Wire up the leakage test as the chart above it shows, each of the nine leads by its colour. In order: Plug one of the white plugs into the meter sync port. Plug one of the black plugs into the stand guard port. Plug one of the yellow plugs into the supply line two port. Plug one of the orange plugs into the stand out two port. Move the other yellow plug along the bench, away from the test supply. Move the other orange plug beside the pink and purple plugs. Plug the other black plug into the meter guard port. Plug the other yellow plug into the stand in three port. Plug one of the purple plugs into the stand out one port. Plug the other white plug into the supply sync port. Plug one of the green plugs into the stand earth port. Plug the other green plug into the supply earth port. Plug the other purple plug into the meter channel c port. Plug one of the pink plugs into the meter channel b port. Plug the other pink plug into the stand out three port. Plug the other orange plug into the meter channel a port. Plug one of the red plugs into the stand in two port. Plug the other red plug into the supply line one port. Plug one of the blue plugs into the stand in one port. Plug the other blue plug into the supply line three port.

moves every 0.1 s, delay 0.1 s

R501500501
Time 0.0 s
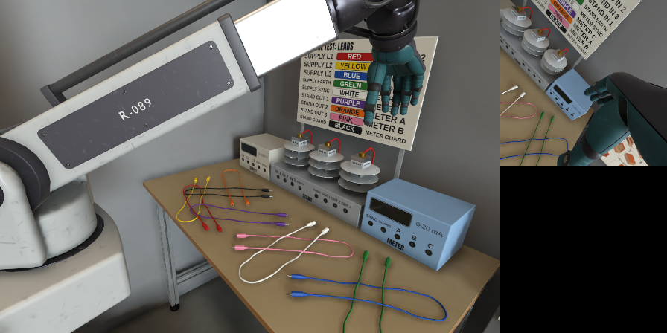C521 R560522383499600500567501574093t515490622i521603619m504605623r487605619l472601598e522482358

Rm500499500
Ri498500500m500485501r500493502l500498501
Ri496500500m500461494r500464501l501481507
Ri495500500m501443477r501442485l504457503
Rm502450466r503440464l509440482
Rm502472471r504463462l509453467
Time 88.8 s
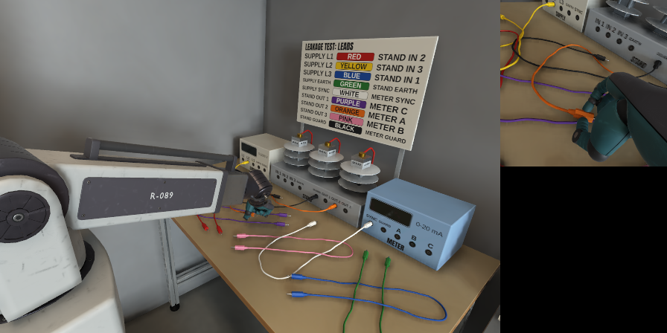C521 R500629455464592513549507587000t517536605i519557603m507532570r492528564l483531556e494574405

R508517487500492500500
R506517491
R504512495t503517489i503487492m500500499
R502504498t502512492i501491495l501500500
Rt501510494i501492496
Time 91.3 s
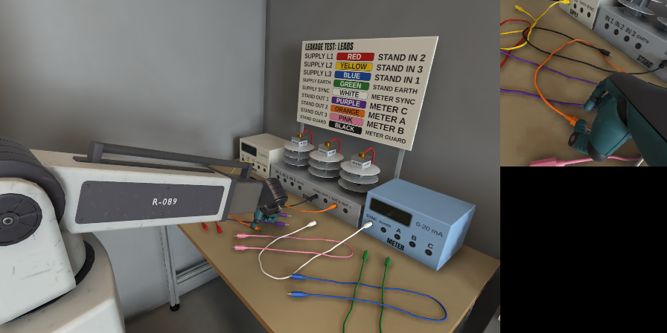C521 R505628452463592510542507591002t518531604i518565605m507532571r492528565l484531557e499573404

R505474507500515500500m499503512l499500509
R500477503500525500500m499500507r499502506l500500505
R492482497500532500500m500501505r500502505l500501508
R488486494500535500500m500501503r500502504
R496491494500537500500m500501503r500501503l500502505
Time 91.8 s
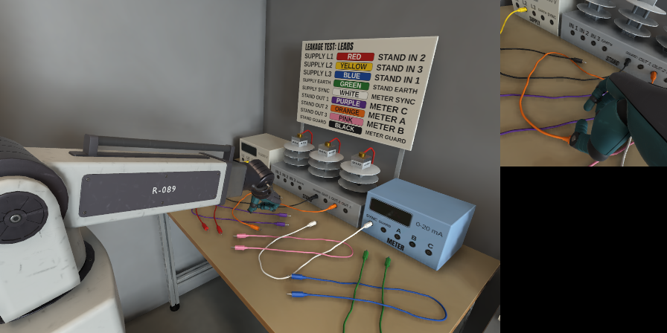C521 R503617453471592525578508562002t517532604i518564605m507534583r492531575l482531567e484563402

R510496496500537500500m500501502r500500502l500501502
R519499498500537500500m500501502l500501502
R521501499500537500500r500500501
R520501499500537499500m500502502
R519501498499537499500l500500501
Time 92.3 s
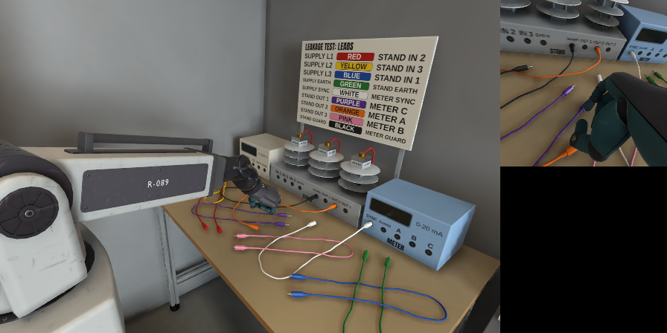C521 R512616452493592538600508499002t517532604i518564605m507535586r492531578l482532570e475562409

R519501497499538499500
R518501496499538499500
R518501495499537500500
R519502495499537500500
R520502495499538500500
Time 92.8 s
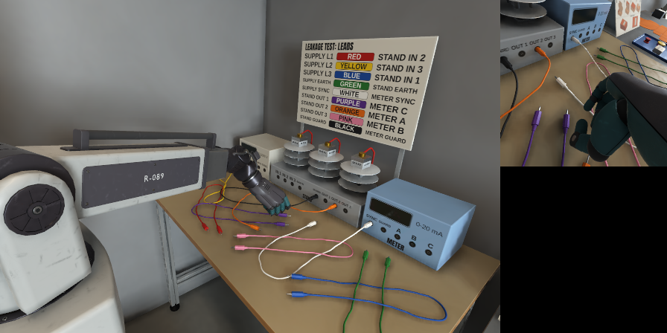C521 R523616449519592533576507436003t517532604i518564605m507537587r492531578l482532570e478563427

R521502496499538500500
R522501497499537501500
R522501498499537501500
R522502499499536501500
R523502501499534500500
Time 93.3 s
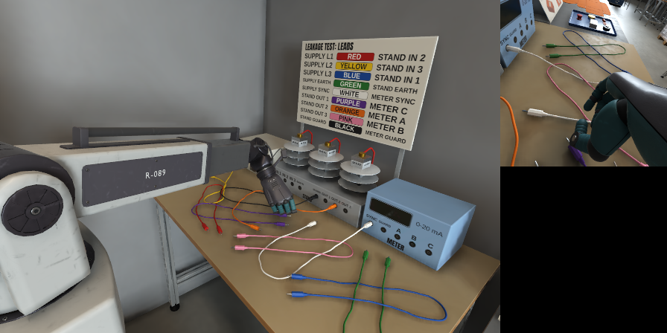C521 R534616447536592514519507402003t517532604i518564605m507537587r492531578l482532570e495564446

R524501501499527500500
R522501501500517501500
R515501500500508501500
R506500500500503500500
R501500500
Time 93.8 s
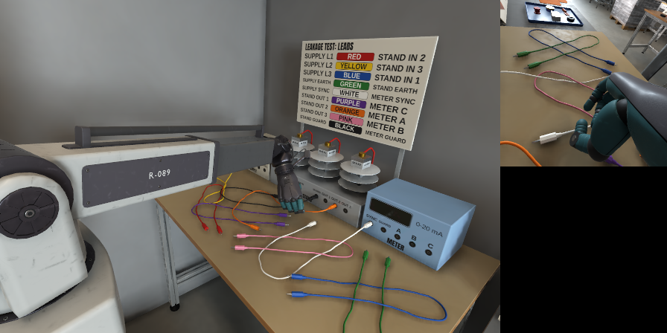C521 R543616448538592502490507401003t517532604i518564605m507537587r492531578l482532570e510564454

hold
hold
B502504500
B506513500
B511525500
B515536500
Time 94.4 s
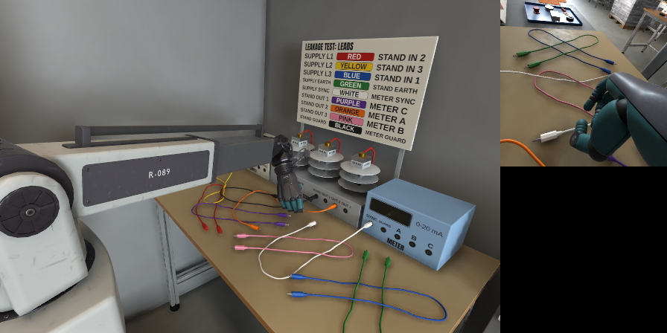C521 R541616451538592503490507401003t517532604i518564605m507537587r492531578l482532570e507564460

B519545500
B522551500
B525556501
B526559501
B526560500
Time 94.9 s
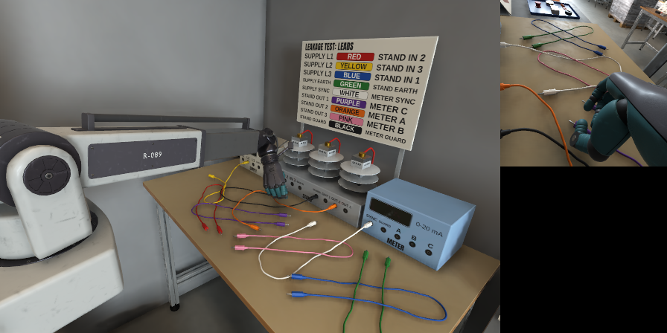C521 R529616478538592503490507401003t517532604i518564605m507537587r492531578l482532570e495564488

B524557500
R501500499 B522552500
B520545500
B516536500
B511525500
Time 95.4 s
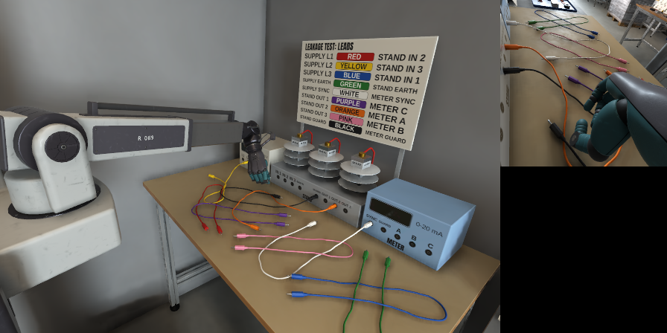C521 R517617506538592502490507401003t517532604i518564605m507537587r492531578l482532570e483564513

B506514500
hold
hold
hold
hold
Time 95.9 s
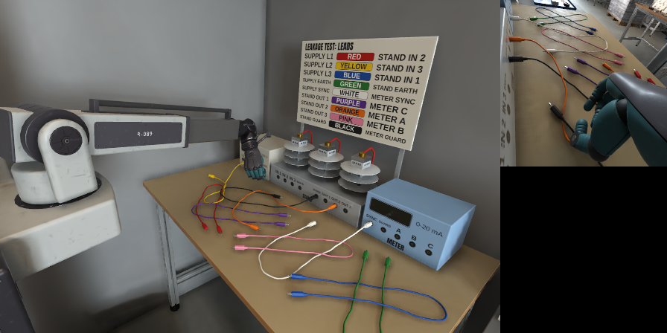C521 R515616510538592502490507401003t517532604i518564605m507537587r492531578l482532570e482564517

R507506497
R516514493
R524522489
R527527488
R522532490
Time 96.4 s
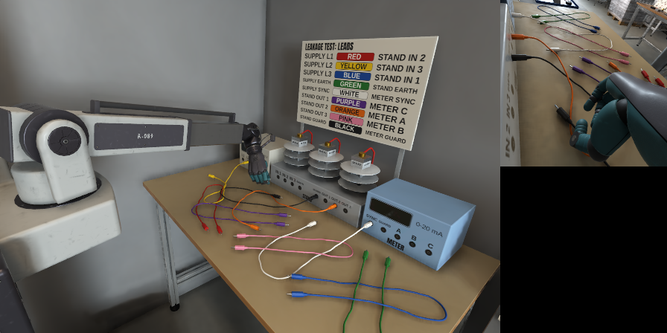C521 R520622508538592502490507401003t517532604i518564605m507537587r492531578l482532570e487569515

R515532493
R508526496
R503518498
R500510499
hold
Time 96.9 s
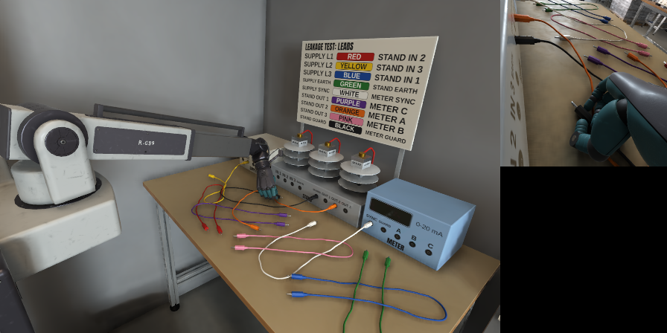C521 R528636504538592502490507401002t518532604i519562602m507537587r492531578l482532570e493582513

Ri499502503
R501505501i499503504
hold
Ri500500502
R501504502t500503499i500499501m500499499r500500499
R501503502t500507497i500496499m500498496r500499496l501500497
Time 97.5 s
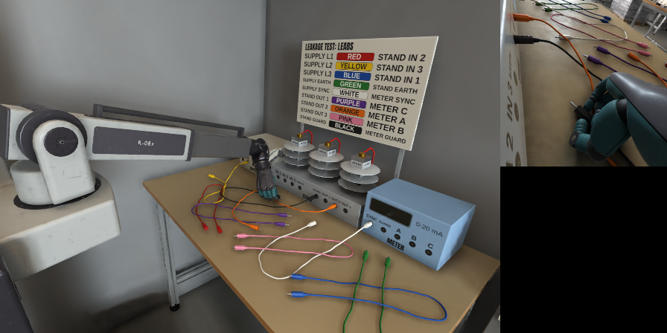C521 R527636504538592502490507401002t518532604i519561602m507537587r492531578l482532570e493582513

Rt501510496i501493498l502499496
Rm500498496r500499496
Rt501508497i501493498m500498496r500499496l502499496
Rt501508497m500498496r500499496l501499496
Rt500508497i501492497m500499496r500499496l501499496
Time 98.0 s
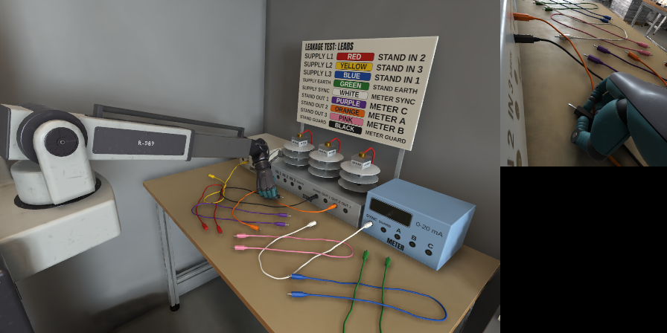C521 R527636505538592502490507401000t518536603i519559602m507534581r492530573l483531565e493582513

Rm500499496r500499496l501500496
Rm500499496r500499496l501500497
Rt501508496m500499496r500499496l501500497
Rt501509496i502491496m500499496r500499496l500500498
R502495499t502515492i503486492m500500497r500500496l500501499
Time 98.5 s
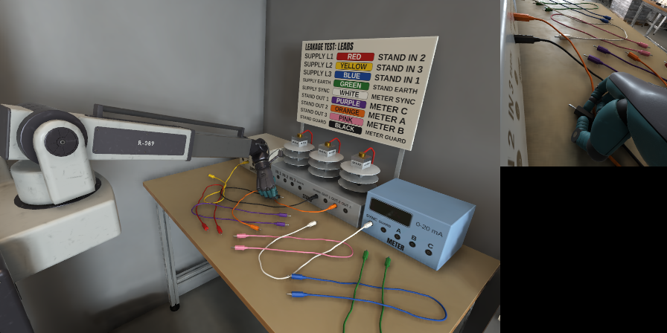C521 R527636505538592502490507401000t518536603i519559602m507532575r492528568l484530559e493582513

R503485497t502517490i503484490m500500497l500501499
R506472492500499500500t502515492i503486491m500500497r500500497l500501499
R509464487501497500500t502510495i502490494m500500497r500500497l500500499
R516465478502494500500t502508497i502492496
R523471469502492500500t502509496i502491495m500501499
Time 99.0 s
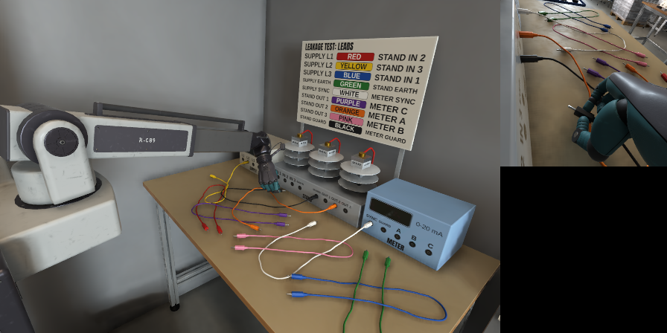C521 R531624501538592505493508401000t517537603i519559603m507532570r492528564l483531556e495569505

R528482462503490500500t501508496i501491495
R531492457503489500500
R532498455503489501500t501510495i501490494l501500501
R532501456503489501500t502512494i502488492
R532501456503489500500t503514493i503486491
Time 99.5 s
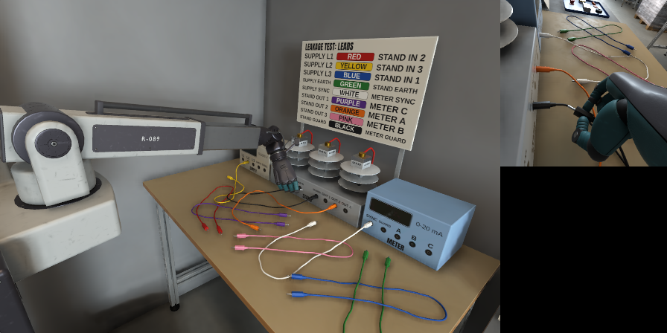C521 R546617480534593517512514402000t517537604i519559604m507533570r492528564l483531556e505563480

R532501456503489500500t503516491i504485489
R531501456503489501500t503518490i504484488
R531502456503489501500t503518489i504483488
R532501456503488501500i504483488
R532501455503488501500
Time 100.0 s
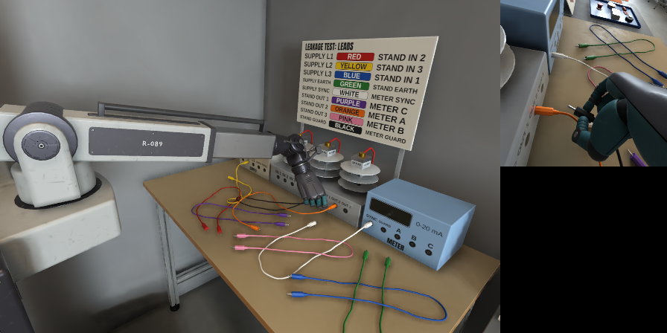C521 R561618459528592528530519406000t517537604i519558603m507533570r493528564l483531556e515562458

R532501455503489501500
R532501456503489501500
R532502457503489502500
R533503457502490502500
R532507464502491501500
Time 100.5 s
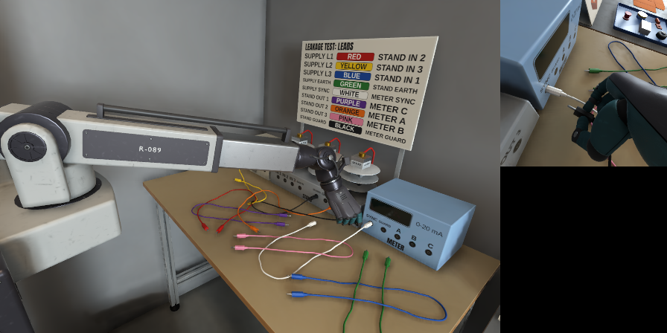C521 R580619433516591539550527417000t518537604i519558603m507533570r493528564l483531556e533562426

R531512474501493501500t503516491i504485489
R526515487500496501500t503518489i504483487
R518515499
R509510504t503517490i504484488
R503504503t502513494i503488492l501500500
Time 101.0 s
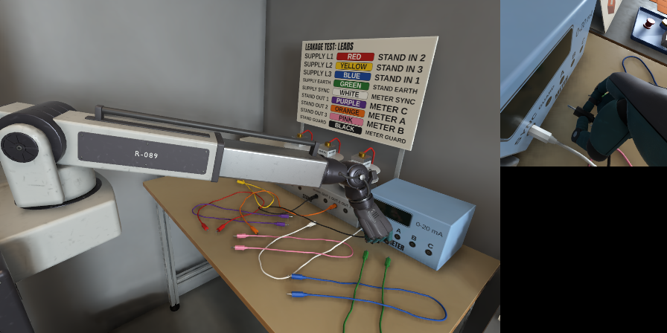C521 R593625425510590542556529423000t518537604i519558603m507533570r493528564l483531556e545568419

Rt501508497i502492495m500500499r499500498
hold
Rr499500499
R500500501t501509495l500500501
R500500502
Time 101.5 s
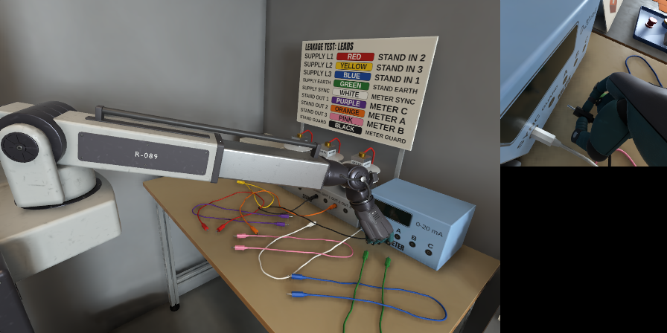C521 R593626425511590542556529422000t518536605i520559603m507532569r492528563l483531556e545568419

R499500503
hold
hold
hold
R501500500501499500500
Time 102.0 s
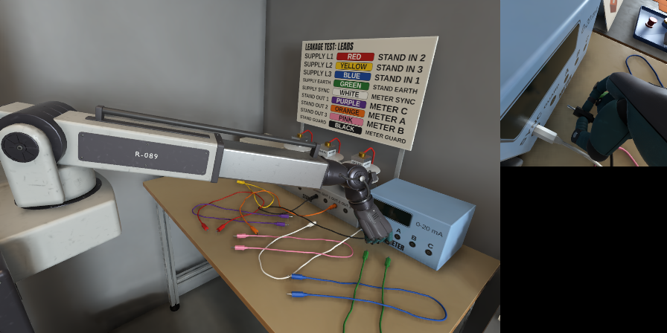C521 R593626426511590542556529422000t518536604i520559603m507532569r492528564l482531556e545568420

R503500501501497498500
R504501502502495497500
R504502503502495498500
R505501503501496498500
R505501503501497498500
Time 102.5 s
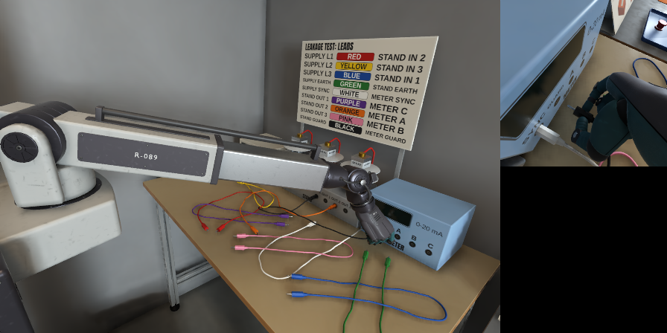C521 R595626427511589545562529427000t518536604i520559603m507532569r492528564l482531556e545569418

R504501503501497499500
R504500503
R504499504
R504500504
R505500504
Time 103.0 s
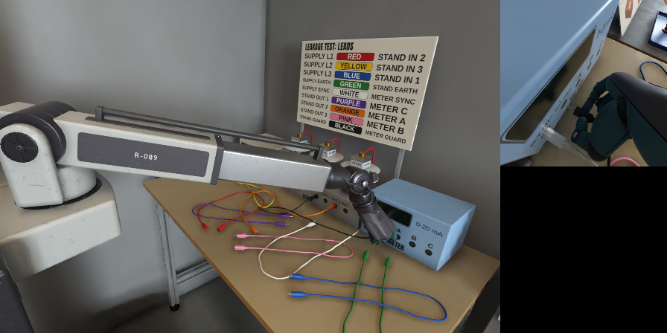C521 R597626428510588546565529429000t518536604i520559603m507532569r492528564l482531556e547569418

R505500504
R505500504
R504500503
R504500504t503510495i501491494m500500501r500501499
Rt503512494i501489493
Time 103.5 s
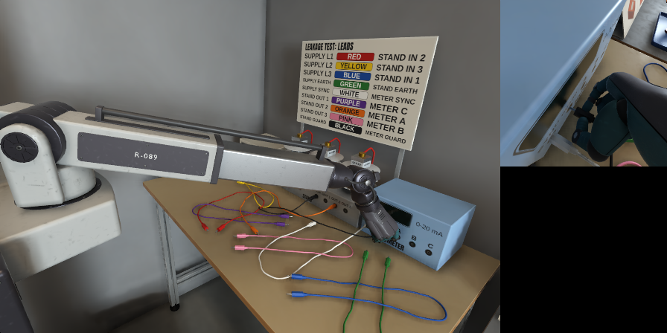C521 R599626430510588546564529429000t517536604i520558603m507532569r492528564l482531556e549569420

Rt504514492i502487491
Rt503516491i502486490
Rt504518489i503485489
R501500501t504519488i504484489
Rt504520487i504484488
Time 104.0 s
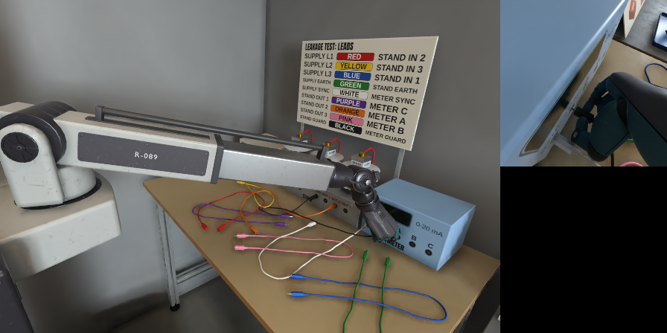C521 R599626430510588546565529429000t518536604i519558602m507532570r492529564l483531556e549570420

R503500502500501500500t504522486i504483487
R505501504500502500500
R506501506500503500500
R506500507500504500500
R507500508500504500500
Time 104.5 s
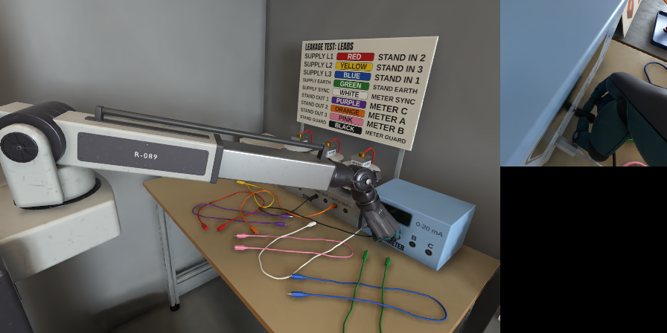C521 R600626431513588545561529426000t516536604i519558602m507532570r492529564l483531556e550570422

R508501508500503500500
R507501507t504522485
hold
R503500504500498500500
R500500501500496500500
